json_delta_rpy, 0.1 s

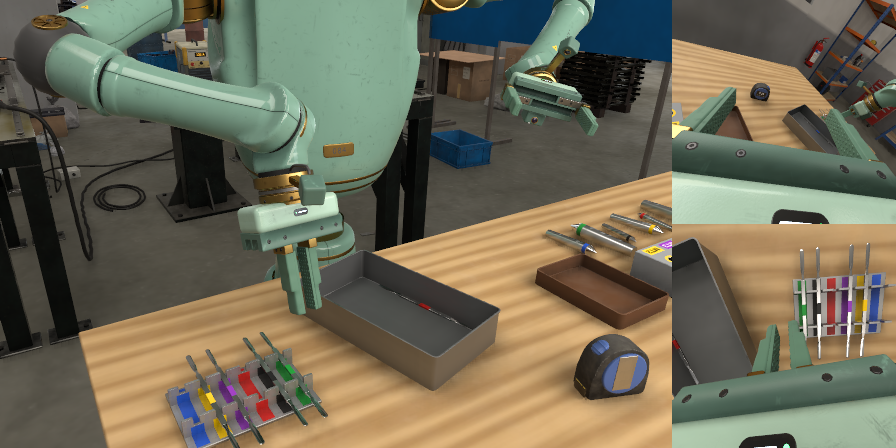R 531 -182 940, 33 5 -94, 32 -95 6, 13. L 384 268 1090, 88 -45 -14, -41 -88 24, 110. Camera 1067 -336 1289, -86 31 -41, 34 94 0

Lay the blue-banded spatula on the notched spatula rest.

{"right": {"position": {"x": -8.7, "y": 18.5, "z": -1.2}, "rotation": {"roll": -0.6, "pitch": -0.4, "yaw": 1.7}}}
